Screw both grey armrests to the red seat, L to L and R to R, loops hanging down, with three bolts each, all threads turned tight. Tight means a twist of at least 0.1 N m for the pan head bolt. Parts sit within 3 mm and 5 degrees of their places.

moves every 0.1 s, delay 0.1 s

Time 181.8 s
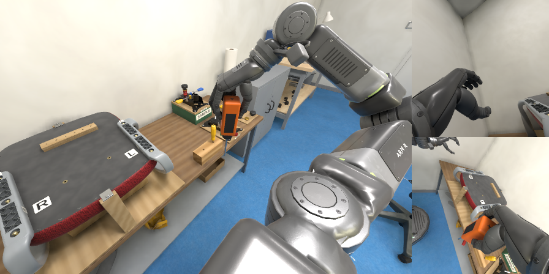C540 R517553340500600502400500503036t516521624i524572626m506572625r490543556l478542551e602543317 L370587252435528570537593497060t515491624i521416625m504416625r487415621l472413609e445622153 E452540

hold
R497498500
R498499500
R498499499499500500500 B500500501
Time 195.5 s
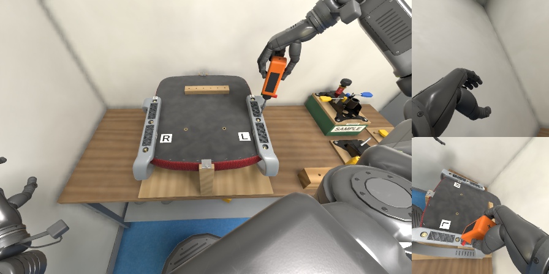C550 R552557364500600496405502532036t517520624i523572625m506571625r490543556l478541551e615544306 L385583296461529587534593485060t515491624i521416625m504416625r487415621l472413609e424618177 E471550

hold
hold
R498500501
R498503502
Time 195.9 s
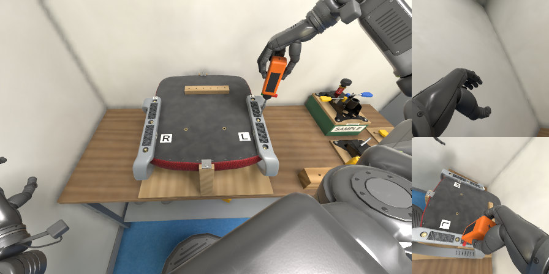C550 R552557364500600496405502532036t515520624i524571625m506572625r490543556l478541551e615544306 L385583296461529587534593485060t515491624i521416625m504416625r487415621l472413609e424618177 E471550

R498506501
R498507500
R498506500
R498505500
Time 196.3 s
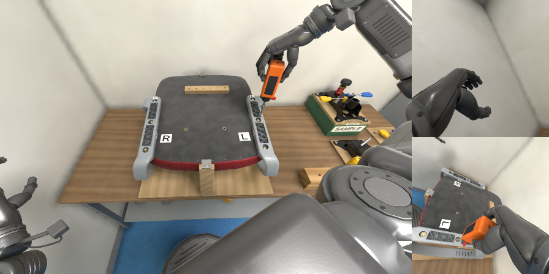C550 R552561364500600495405502532036t514520624i524571625m506572625r490543556l478541551e616544305 L385583296461529587534593485060t515491624i521416625m504416625r487415621l472413609e424618177 E471550

hold
hold
hold
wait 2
Rt504532489m500485494
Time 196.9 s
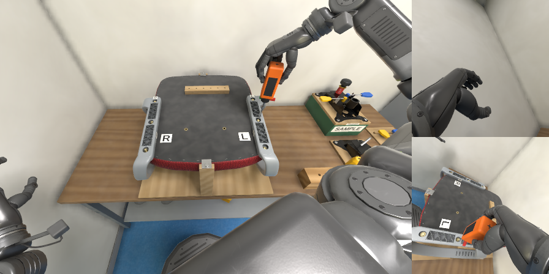C550 R552561364500600496405502532036t514520624i524571625m506572625r490543556l478541551e616544305 L385583296461529587534593485060t515491624i521416625m504416625r487415621l472413609e424618177 E471550

hold
hold
R499498500
R499496500
R498496499
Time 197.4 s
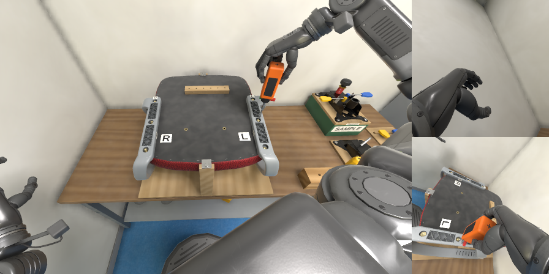C550 R552561364500600495405502532036t515521624i524571626m507572625r490543556l478541551e616544305 L385583296461529587534593485060t515491624i521416625m504416625r487415621l472413609e424618177 E471550

R496497497
R496499497
R498501499
R499501500
